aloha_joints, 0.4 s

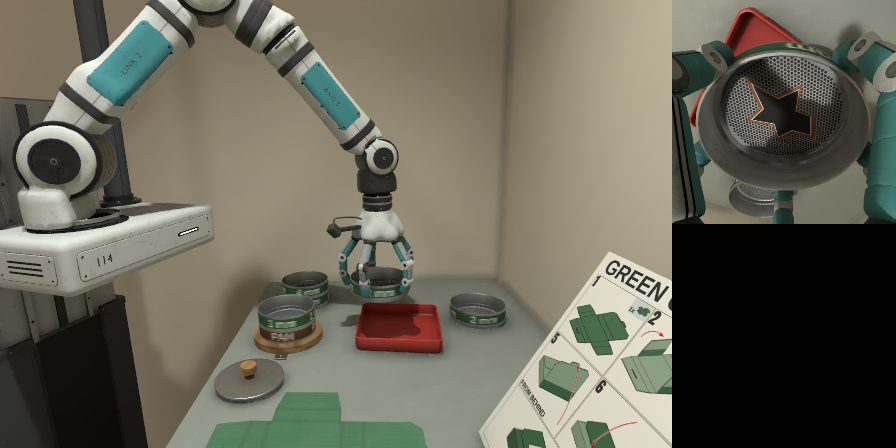R joints -36 36 104 0 39 -45, 491 310 943, 0 0 -100, 16 99 0, 114, tips 0 -66 147, 62 -21 147, 38 52 147, -38 51 147, -62 -21 147. Torso joints 754. Base. Camera 694 -463 1240, -35 91 -21, 94 35 -4
[-0.624, 0.628, 1.821, -0.005, 0.688, -0.781, 0.72, 0.000, -0.066, 0.147, 0.062, -0.021, 0.147, 0.038, 0.052, 0.147, -0.038, 0.051, 0.147, -0.062, -0.021, 0.147, 0.754, 0.000, 0.000, 0.000]

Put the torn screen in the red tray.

[-0.626, 0.621, 1.829, -0.007, 0.685, -0.778, 0.63, 0.000, -0.057, 0.147, 0.042, -0.012, 0.146, 0.026, 0.036, 0.146, -0.026, 0.036, 0.146, -0.041, -0.014, 0.146, 0.754, 0.037, 0.013, 0.000]
